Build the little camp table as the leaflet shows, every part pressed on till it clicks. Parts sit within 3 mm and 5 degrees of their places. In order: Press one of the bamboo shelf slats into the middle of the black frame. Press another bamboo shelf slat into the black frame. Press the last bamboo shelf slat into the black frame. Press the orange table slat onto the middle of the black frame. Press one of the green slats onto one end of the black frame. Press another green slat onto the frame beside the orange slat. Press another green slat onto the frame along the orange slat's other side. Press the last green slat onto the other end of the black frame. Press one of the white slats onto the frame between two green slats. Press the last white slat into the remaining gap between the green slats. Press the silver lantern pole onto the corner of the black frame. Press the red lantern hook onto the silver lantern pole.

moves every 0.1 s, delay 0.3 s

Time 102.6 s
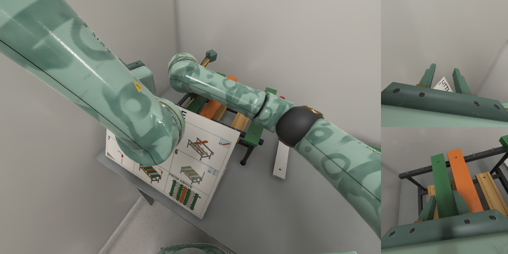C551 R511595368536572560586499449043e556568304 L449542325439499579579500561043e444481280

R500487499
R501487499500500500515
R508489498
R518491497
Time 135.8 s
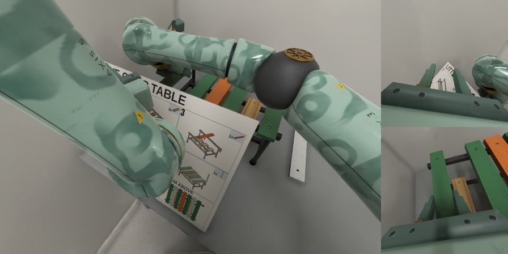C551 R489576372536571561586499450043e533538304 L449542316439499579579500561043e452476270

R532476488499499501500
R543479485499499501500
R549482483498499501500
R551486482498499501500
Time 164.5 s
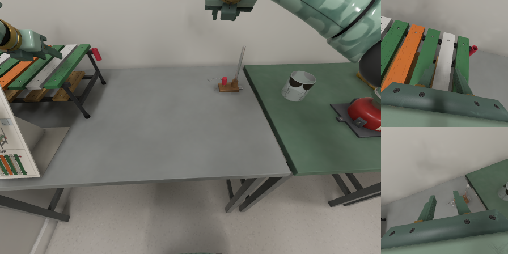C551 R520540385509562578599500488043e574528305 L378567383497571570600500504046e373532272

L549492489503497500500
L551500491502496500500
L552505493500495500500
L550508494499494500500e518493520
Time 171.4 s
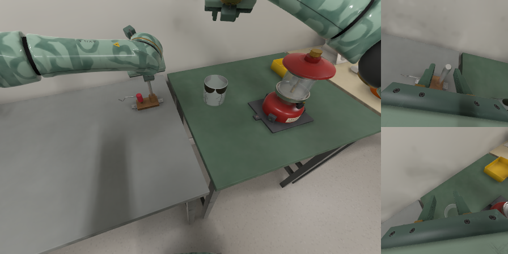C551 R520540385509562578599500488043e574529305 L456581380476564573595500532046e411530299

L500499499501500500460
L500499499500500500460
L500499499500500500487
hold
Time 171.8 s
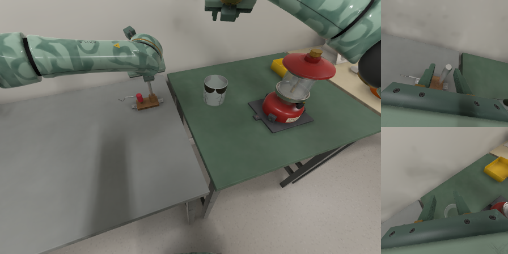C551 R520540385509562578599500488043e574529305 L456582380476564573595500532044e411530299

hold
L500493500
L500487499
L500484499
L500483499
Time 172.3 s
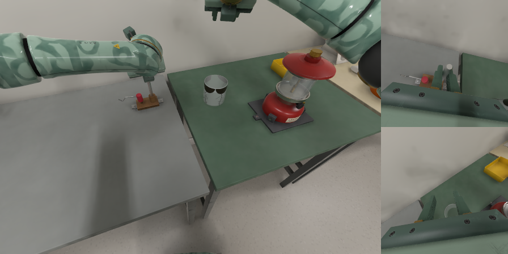C551 R520540385509562578599500488043e574529305 L456582380476564573595500532011e411530299

L500482500
L499482499
L493477497
L484473494
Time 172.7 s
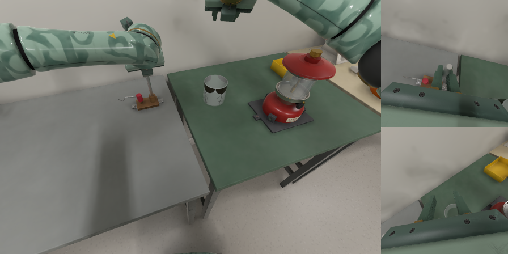C551 R520540385509562578599500488043e574529305 L456575380476564573595500532011e411527298

L471473490500499500500
L461473487500498500500e468484481
L455475485500497500500
L452477483499497500500
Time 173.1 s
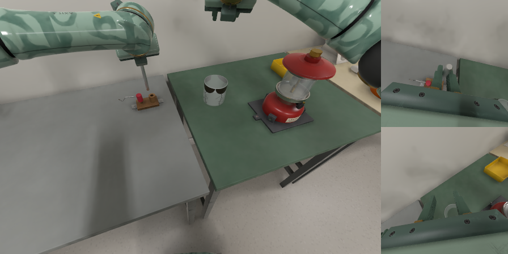C551 R520540385509562578599500488043e574529305 L451564378476564573595500532011e403521294

L452481483499497500500
L451483483500496500500
L450485482500496500500
L450485481500496500500
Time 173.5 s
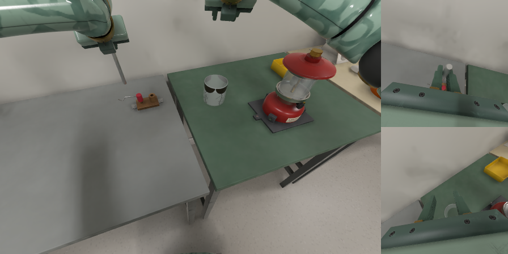C551 R520540385509562578599500489043e574529305 L433555373473564572594500535011e392517287

L451487481500495500500
L450487480500495500500e477501469
L450488480500495500500
L450490480500495500500
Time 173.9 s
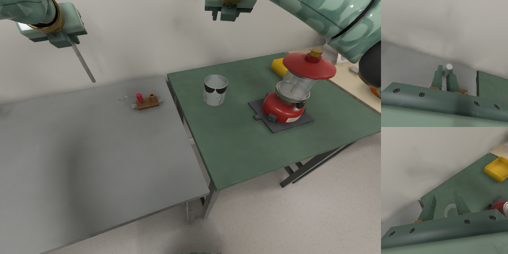C551 R520540385509562578599500489043e574529305 L411548365470564571592500540011e377517274

L450491480500496500500
L450491480500496501500
L449492480500495501500
L450493480500495500500
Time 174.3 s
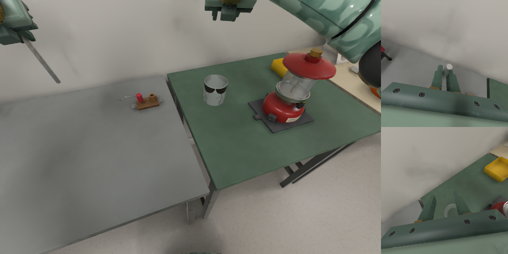C551 R520540385509562578599500489043e574529305 L386542356464564568588500547011e365521257

L450493480500495500500
L449493480500495500500
L449494480500495500500
L449495480500496500500
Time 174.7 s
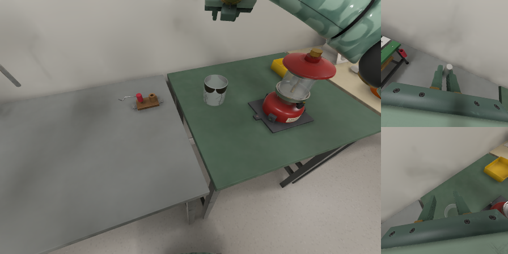C551 R520540385509562578599500489043e574529305 L366539348460564566585500552011e361525248

L451496482500496501500
L454496484500496501500
L460497486500497500500
L468499490501498500500
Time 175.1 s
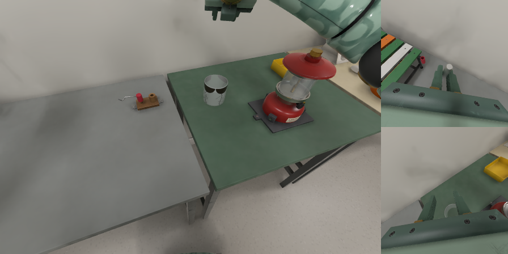C551 R520540385509562578599500489043e574529305 L343537340456564563582500557011e358529239

L478500495501498501500
L486501500
L493502503
L497502503
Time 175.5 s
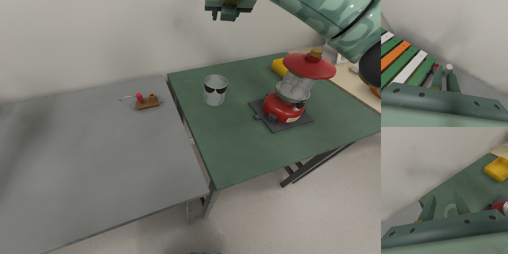C551 R520540385509562578599500488043e574529305 L324536334453564561579500561011e358531235

L499501501
L499500500
hold
hold
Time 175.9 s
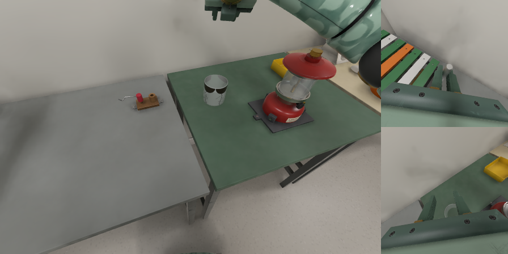C551 R520540385509562578599500488043e574529305 L321537335452564561579500562011e358531236

hold
L495499506
L490500512e504491513
L487500516e505490516
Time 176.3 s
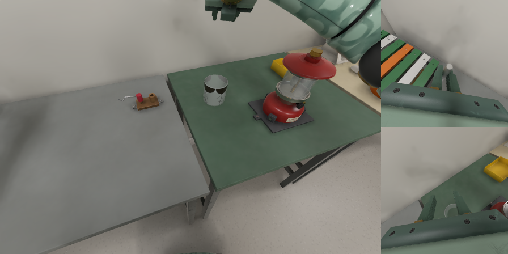C551 R520540385509562578599500488043e574529305 L321537336452563561579500562011e358531236

L486499517e506490519
L486500517
L487500515
L489502512
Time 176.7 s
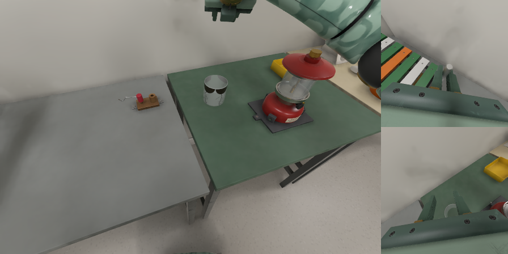C551 R520540385509562578599500488043e574529305 L315538343453564561579500562011e360527243

L491503510
L494506507
L497508503
L499507499
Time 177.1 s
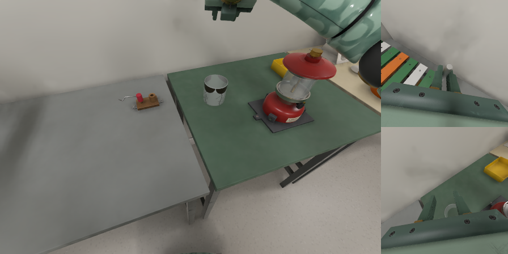C551 R520540385509562578599500488043e574529305 L310539349453564561579500562011e362525250

L500506498
L501506499
L501507500
L500508500
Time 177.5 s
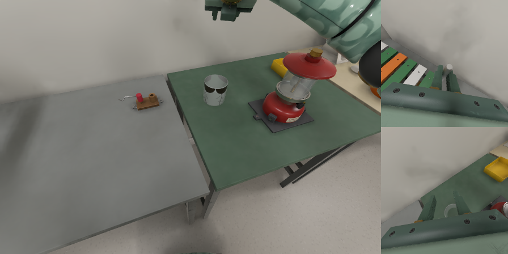C551 R520540385509562578599500488043e574529305 L309542349452563561579500562011e362526251

L499507499
L500504499
hold
hold
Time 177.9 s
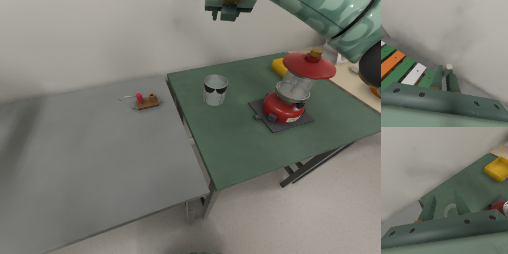C551 R520540385509562578599500488043e574529305 L309546349453564561579500562011e362527250

hold
L500505499
L500512499499500501500
L500515499
L500514499
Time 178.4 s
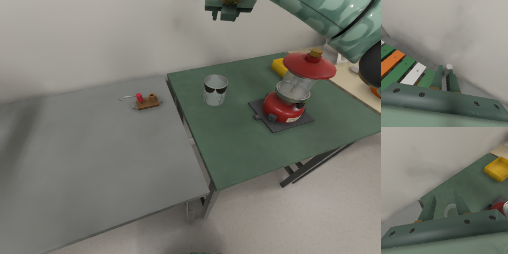C551 R520540385509562578599500488043e574529305 L309546349453564561579500562011e361528250

L500513499
L500512499
L498517499
L497520500
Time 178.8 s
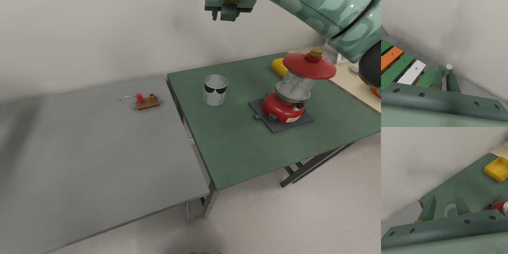C551 R520540385509562578599500488043e574529305 L309552349452564561579500562011e361530249

L497520499
L498502501500500500500
hold
R499499500
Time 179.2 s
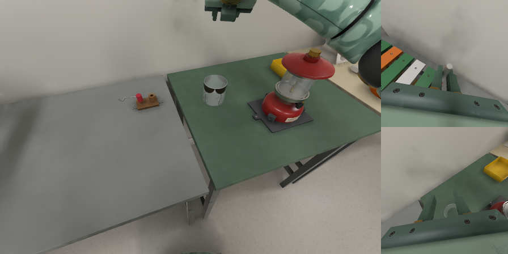C551 R520540385509562578599500488043e573529306 L309553350451562562579500562011e360531249

L499500500500500500500
hold
hold
L498499499499500499500
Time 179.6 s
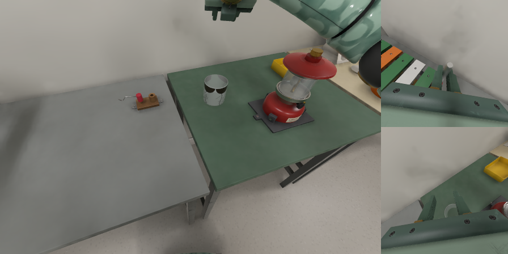C551 R520540385509562578599500488043e574529305 L310553350451561562579500562011e360530248

L497498499498500498500
hold
hold
L500497497
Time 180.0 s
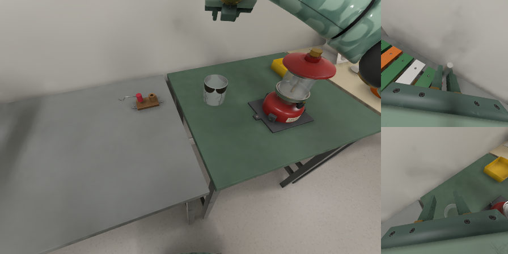C551 R520540385509562578599500488043e574529305 L309553350452562562579500561011e360530248

hold
R500499499
hold
L499498497499499500500
L499499497
L499500497499499499537
hold
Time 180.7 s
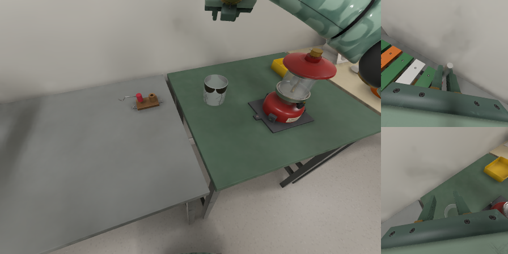C551 R520540385509562578599500488043e574529305 L309553350453563561579500561011e361530249

L500500499
hold
L501499500
L503495496
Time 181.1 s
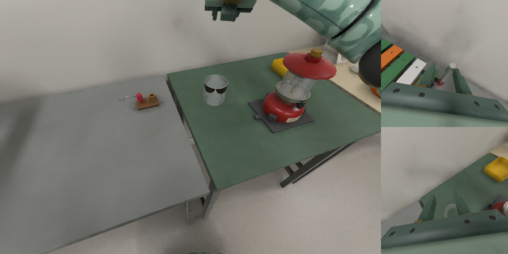C551 R520540385509562578599500488043e574529305 L309553349452564560578500562048e361530249

L505492493
L507491491
L509490490500500500503
L517490491
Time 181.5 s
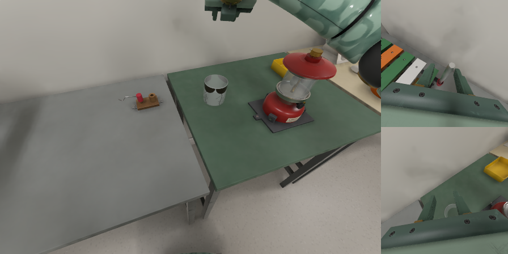C551 R520540385509562578599500488043e574529305 L309553349452564560578500562048e361530249

L526492494501500501500
L537497501
L547504507502500501500
L550509513502499502500
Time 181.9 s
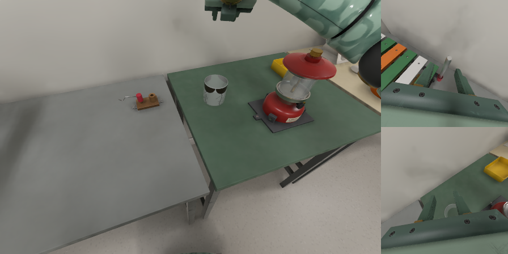C551 R520540385509562578599500488043e574529305 L316549345452564560578500562051e359531242

L549512516502499502500e502495512
L548514518502498502500e506495519
L547515518503497502500e507497523
L546517519503496501500e510497529
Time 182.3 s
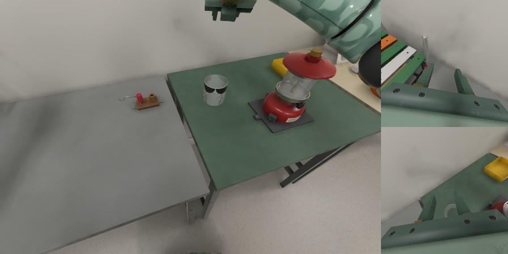C551 R520540385509562578599500488043e574529305 L333550348450561562578500563051e359531242

L546517519502496501500e513497533
L545517518501495502500e516497535
L546518518502495501500e520498538
L546518517502494501500e524498539
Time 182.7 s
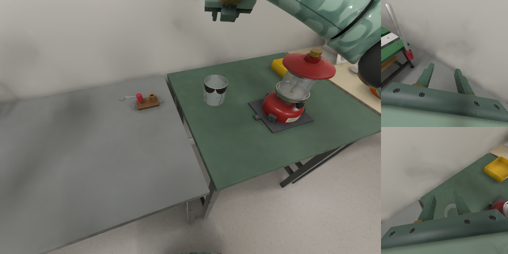C551 R520540385509562578599500488043e574529305 L354557356445557562575500566051e362530253

L545518515500493501500
L546518514500493500500
L547518513500493499500
L548517512500492499500
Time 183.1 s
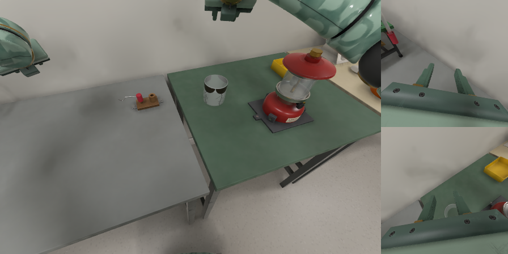C551 R520540385509562578599500488043e574529305 L374566364439554558569500572051e371529269

L548517510499492499500
L548516509499493498500e544504530
L549516507499492498500
L550516505498492497500
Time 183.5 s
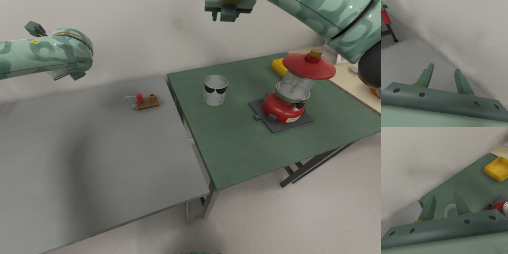C551 R520540385509562578599500488043e574529305 L395574370433554551560500580051e387531286

L550516504498492496500
L548515503499493496500
L546514501498494496500
L539512500498494497500
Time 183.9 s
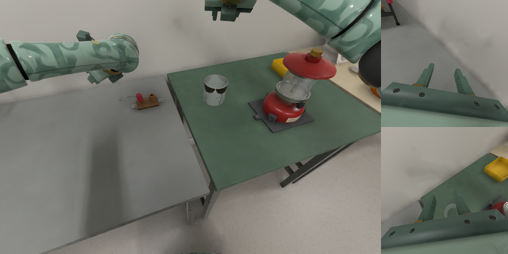C551 R520540385509562578599500488043e574529305 L417582373429558541550500587051e408533298

L531510500499495497500
L520509499
L511508499500499498500
L504506500
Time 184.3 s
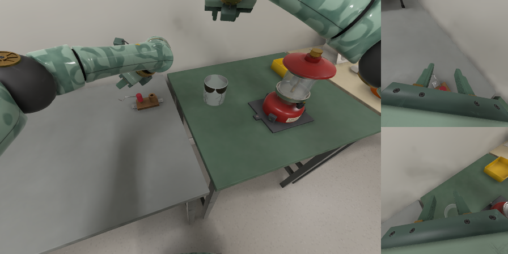C551 R520540385509562578599500488043e574529305 L437588374428563531540501592051e429539303

L501505500
hold
hold
hold
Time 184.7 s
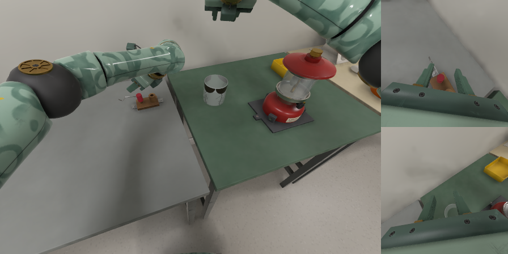C551 R520540385509562578599500488043e574529305 L443592374429565529537500593051e436542303

hold
hold
L499499499
hold
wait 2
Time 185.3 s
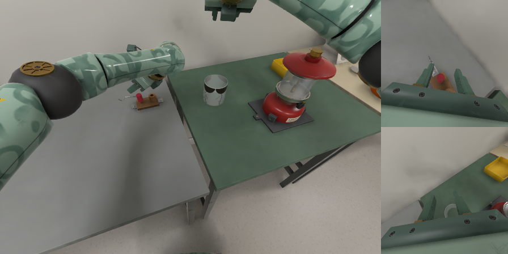C551 R520540385509562578599500488043e574529305 L443593374429565529538500593051e436542303

L499509499
L498519498500499501500
L498522498
L499522498
